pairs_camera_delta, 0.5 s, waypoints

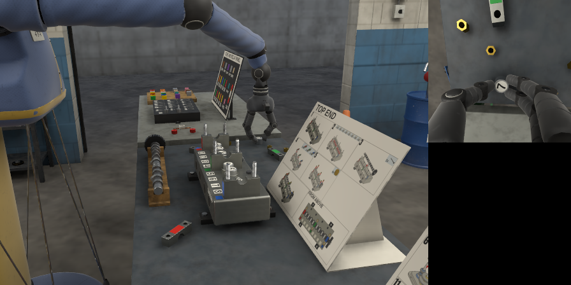R 188 -25 1590, 2 95 31, -99 7 -15, 20, tips 0 -21 176, 15 22 178, -15 21 178. Base. Camera 513, -2 -95 -31

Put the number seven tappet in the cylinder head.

position x=+4 y=-37 z=-74 rotation rx=+0.1 ry=-0.4 rz=-0.3 grip=-15 thumb thumb_x=+0 thumb_y=+9 thumb_z=-3 index index_x=+0 index_y=-9 index_z=-3 middle middle_x=+0 middle_y=-8 middle_z=-2
